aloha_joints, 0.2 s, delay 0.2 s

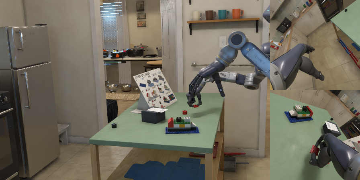R joints 76 63 -72 72 90 -77 -48, 486 -408 870, -7 9 -99, 79 62 0, 16, tips 17 25 107, 17 66 108, 6 45 63, -10 42 56, -22 41 51. L joints 84 89 -48 105 87 -96 19, 413 377 1136, 0 0 -100, -100 0 0, 96, tips 15 12 123, 21 -106 124, 4 -106 125, -13 -107 122, -28 -104 102. Torso joints 550. Base. Camera 424 1656 1426, 21 -96 -20, -98 -21 -5
[1.460, 1.555, -0.836, 1.833, 1.519, -1.680, 0.335, 1.00, 0.015, 0.012, 0.123, 0.021, -0.106, 0.124, 0.004, -0.106, 0.125, -0.013, -0.107, 0.122, -0.028, -0.104, 0.102, 1.330, 1.095, -1.252, 1.257, 1.576, -1.342, -0.844, 0.17, 0.017, 0.025, 0.107, 0.017, 0.066, 0.108, 0.006, 0.045, 0.063, -0.010, 0.042, 0.056, -0.022, 0.041, 0.051, 0.550, 0.000, 0.000, 0.000]

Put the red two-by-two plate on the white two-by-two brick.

[1.461, 1.555, -0.836, 1.833, 1.520, -1.680, 0.335, 1.00, 0.015, 0.012, 0.123, 0.021, -0.106, 0.124, 0.004, -0.106, 0.125, -0.013, -0.107, 0.122, -0.028, -0.104, 0.102, 1.118, 1.125, -1.253, 1.280, 1.647, -1.441, -0.953, 0.01, 0.017, 0.032, 0.104, 0.019, 0.057, 0.105, 0.006, 0.044, 0.063, -0.010, 0.042, 0.056, -0.021, 0.041, 0.051, 0.549, 0.000, 0.000, 0.000]
